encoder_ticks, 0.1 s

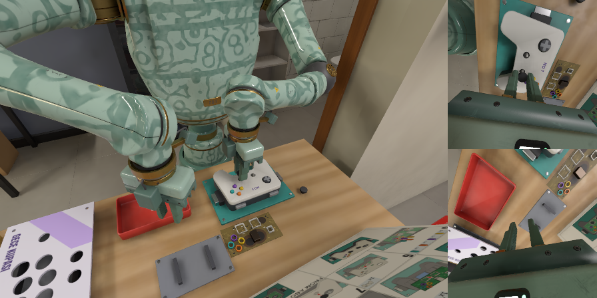R joints 94 42 -109 100 -119 84 -104, 467 -209 934, 1 0 -100, 65 76 1, 24. L joints 55 8 -71 95 96 -128 32, 391 -16 896, 0 0 -100, 100 0 0, 18. Torso joints 375. Base. Camera 730 -198 1302, -71 28 -65, 38 92 -2
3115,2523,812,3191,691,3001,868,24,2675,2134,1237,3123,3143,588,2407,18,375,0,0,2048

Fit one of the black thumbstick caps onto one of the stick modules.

3115,2523,811,3192,691,3001,868,24,2670,2133,1238,3119,3134,594,2399,0,375,0,0,2048
